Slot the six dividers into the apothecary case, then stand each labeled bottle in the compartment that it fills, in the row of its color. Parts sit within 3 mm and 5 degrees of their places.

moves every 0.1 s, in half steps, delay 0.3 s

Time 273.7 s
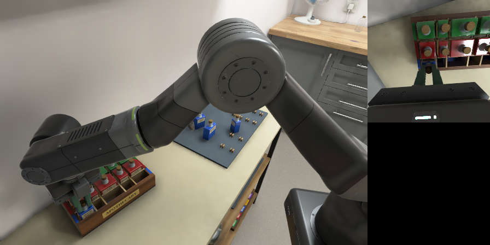C537 R441641339500600500569500572014e519535325

hold
hold
hold
hold
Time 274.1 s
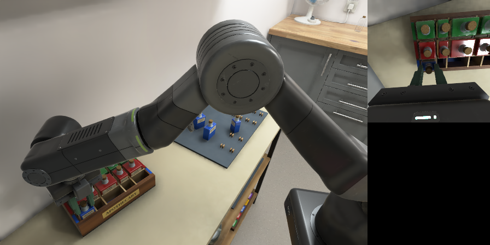C537 R441642339500600500569500572026e519535325

R501482502
R505464506
R516450525500498500500
R530446550500494500500
R541454574501492502500
R550468590501490502504
R553480598501488502500
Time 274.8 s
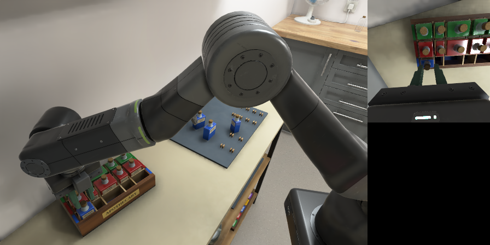C537 R442636341500600500569500573026e522531326

R553486598502486503500
R553492598504484502500
R553494598505484504500
R554498599504484505500
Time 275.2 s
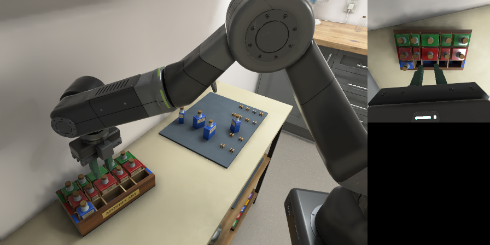C537 R452628360498600501563500578026e529523335

R554496599504482505500
R553498598504482505500
R553496598504482505500
R553498598502482503500
